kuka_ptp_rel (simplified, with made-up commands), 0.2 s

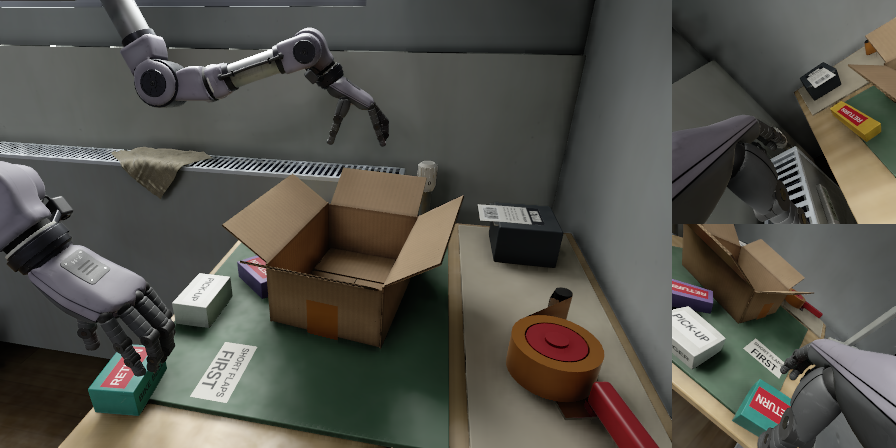R joints -34 32 116 10 -44 27, 315 -399 807, 0 0 -100, 100 -9 0, 78, tips 15 0 125, 25 93 125, 5 94 125, -15 94 122, -38 94 107. L joints 20 -12 88 -12 -71 1, 593 193 900, 0 0 -100, -100 0 0, 96, tips 15 12 123, 26 -105 124, 5 -106 125, -16 -106 122, -40 -102 103. Torso joints 510. Base. Camera 588 -829 1182, -4 90 -44, 100 4 0

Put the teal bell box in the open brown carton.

R: PTP_REL {A1 1.58, A2 -2.41, A3 -4.65, A4 1.64, A5 3.14, A6 -5.16}
R: GRIP(70.1)
R: SET_thumb({thumb_x 0.1, thumb_y 1.8, thumb_z 0.6})
R: SET_index({index_x -1.1, index_y -4.7, index_z 0.4})
R: SET_middle({middle_x 0.0, middle_y -2.0, middle_z 0.0})
R: SET_ring({ring_x 0.2, ring_y -2.1, ring_z 0.0})
L: PTP_REL {A1 0.01, A2 -0.07, A3 -0.06, A4 -0.06, A5 0.05, A6 0.02}
